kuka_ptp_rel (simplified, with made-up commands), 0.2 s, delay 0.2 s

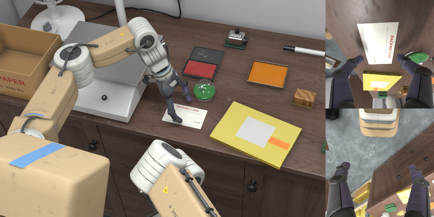R joints 129 -12 -88 89 -84 35 104, 284 20 220, 0 0 -100, 0 100 0, 126, tips 0 -74 146, 0 74 147. L joints 86 57 -82 58 -75 9 -44, 487 475 35, 24 -24 -94, 71 71 0, 72, tips 0 45 146, 0 -44 147. Torso joints 435. Camera 127 -417 1190, 20 61 -77, 90 -42 -10

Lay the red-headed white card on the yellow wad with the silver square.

L: PTP_REL {A1 -2.10, A2 0.09, A3 0.13, A4 0.35, A5 1.99, A6 -0.10, A7 0.08}
